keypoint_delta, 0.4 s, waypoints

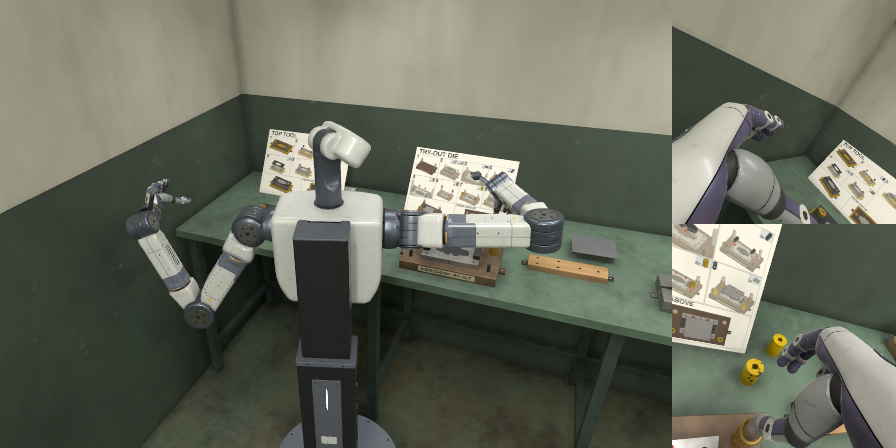R 560 890 1589, -4 97 22, 75 -12 66, 57, tips 15 10 124, 23 83 126, 7 83 125, -10 40 66, -21 39 59. L -534 721 1491, 56 23 79, 74 28 -61, 96, tips 15 12 123, 21 -106 124, 4 -106 125, -13 -107 122, -28 -104 102. Base. Camera 1075, -1 50 87, 100 3 0

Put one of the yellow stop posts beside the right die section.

R505498541556508460505498506t500500500i500500500m500500500r500500500l500500500 L500500500 B500500500
